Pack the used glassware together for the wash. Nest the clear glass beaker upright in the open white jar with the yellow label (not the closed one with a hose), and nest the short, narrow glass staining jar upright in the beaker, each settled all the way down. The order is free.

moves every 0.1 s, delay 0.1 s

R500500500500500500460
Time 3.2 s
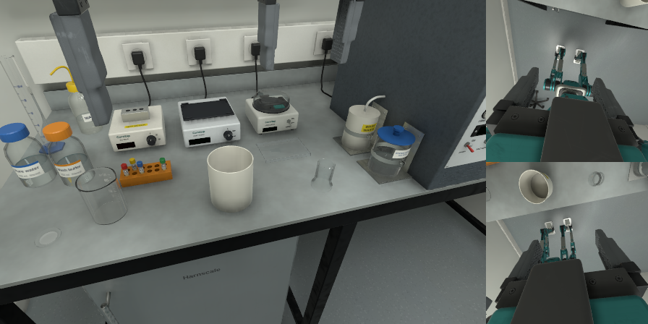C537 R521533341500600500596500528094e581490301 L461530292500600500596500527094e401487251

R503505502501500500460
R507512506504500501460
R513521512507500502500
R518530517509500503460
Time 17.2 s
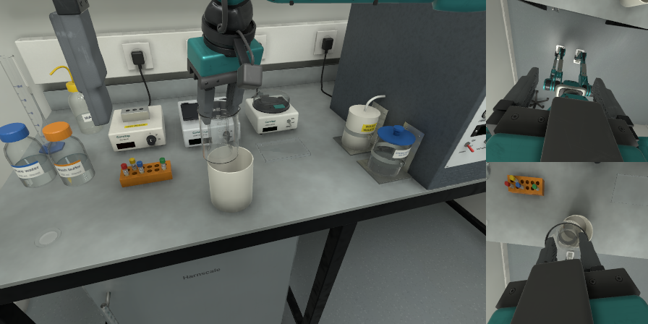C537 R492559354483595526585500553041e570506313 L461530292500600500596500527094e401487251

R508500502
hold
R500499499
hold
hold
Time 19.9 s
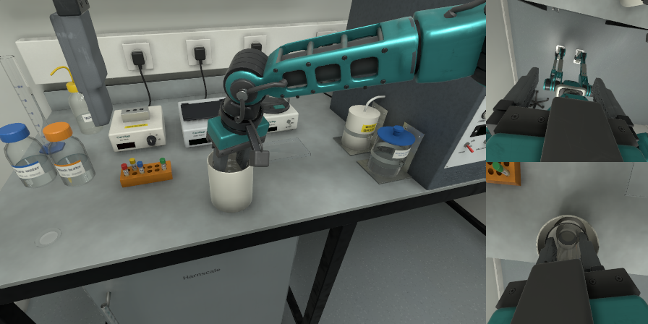C537 R493590356483595526585500553041e570519318 L461530292500600500596500527094e401487251

hold
R500502500500500500490
R500502500500500500490
R500502500500500500490
R500501500500500500489
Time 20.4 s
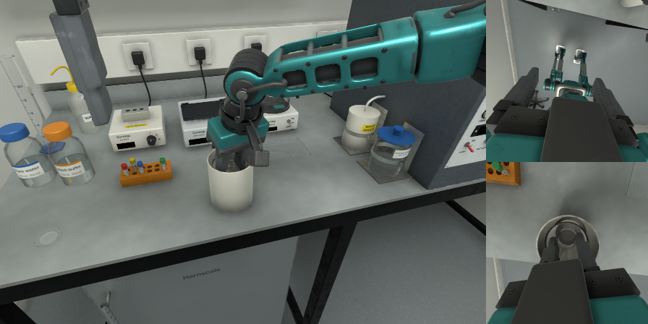C537 R493591356483595526585500553031e570520318 L461530292500600500596500527094e401487251

hold
hold
hold
hold
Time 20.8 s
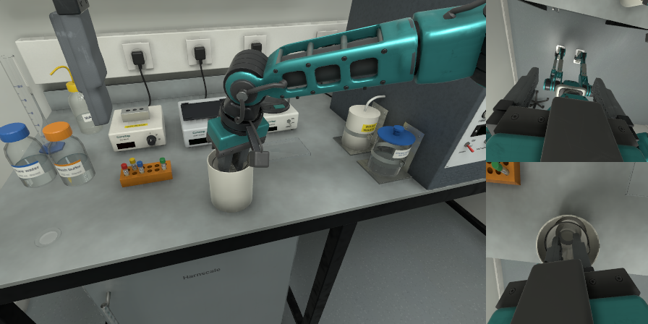C537 R493591356483595526585500553022e569520318 L461530292500600500596500527094e401487251

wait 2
R501492500
R501483500
R500474500
R500467499500500500540
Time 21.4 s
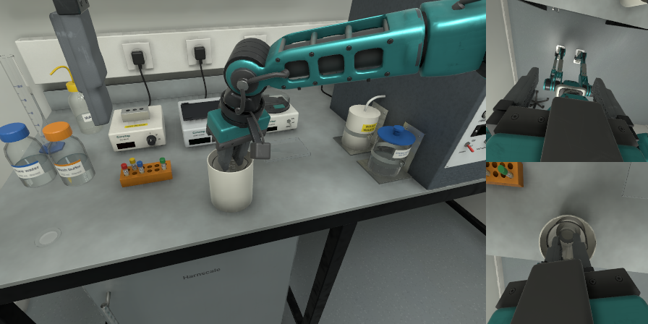C537 R494586356483595526585500553022e570518317 L461530292500600500596500527094e401487251

R503460495500500500540
R506458490500500500540
R508463487500500500540
R509472486500500499540
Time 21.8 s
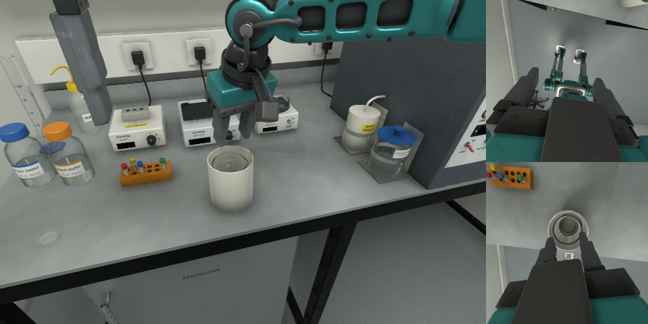C537 R495568353483595527585500553047e573511315 L461530292500600500596500527094e401487251

R507481488500500499540e508487493
R504488492500500500534
R502494496
hold
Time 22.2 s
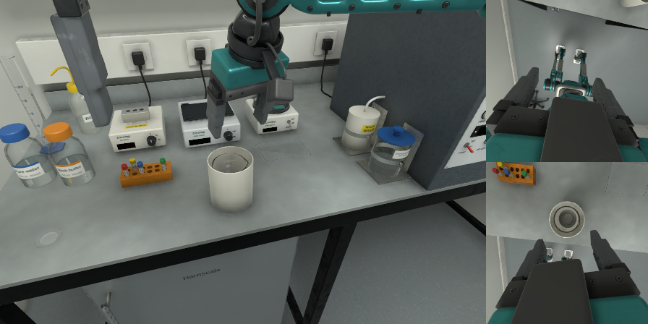C537 R498561349483595527585500553083e577507312 L461530292500600500596500527094e401487251

hold
hold
hold
hold
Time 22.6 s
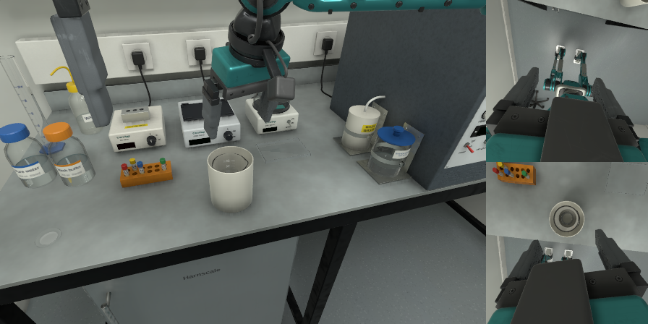C537 R498561349484595527585500553094e577506312 L461530292500600500596500527094e401487251

hold
hold
hold
hold
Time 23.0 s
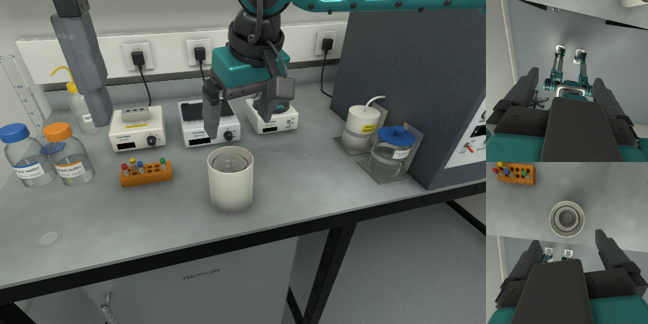C537 R498561349484595527585500553094e577506312 L461530292500600500596500527094e401487251

hold
hold
hold
hold
